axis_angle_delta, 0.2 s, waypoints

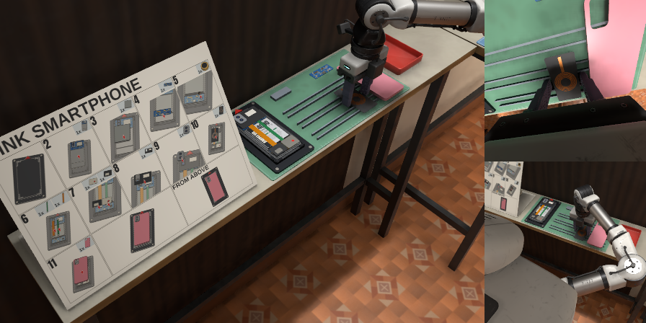R 687 28 18, 0 0 -100, 9 -100 0, 55. Base. Camera 95 782 783, 55 -40 -74, -58 -81 1

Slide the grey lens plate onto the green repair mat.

position: 0.0 0.0 0.2; rotation: 0.40 0.12 -0.91 0.6
base: 0.0 0.0 0.0
